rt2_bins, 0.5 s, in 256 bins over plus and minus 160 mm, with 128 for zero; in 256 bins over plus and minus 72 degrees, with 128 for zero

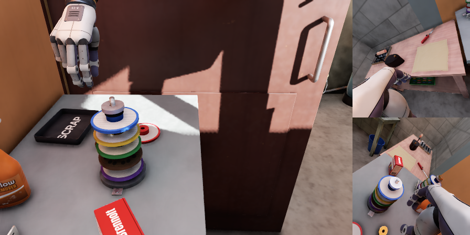R 543 -479 198, 1 2 -100, 58 81 3, 41, tips 15 19 125, 23 75 126, 6 75 126, -10 41 65, -22 40 59. L 466 208 216, 0 0 -100, -100 0 0, 96, tips 15 12 123, 21 -106 124, 4 -106 125, -13 -107 122, -28 -104 102. Base. Camera 663 61 410, -45 -73 -52, -85 53 -1

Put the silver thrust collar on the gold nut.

0 121 193 140 127 128 104 116 128 128 128 128 128 128 128 128 128 128 128 128 129 127 129 128 128 128 128 128 128 0 128 128 128 128 128 128 128 128 128 128 128 128 128 128 128 128 128 128
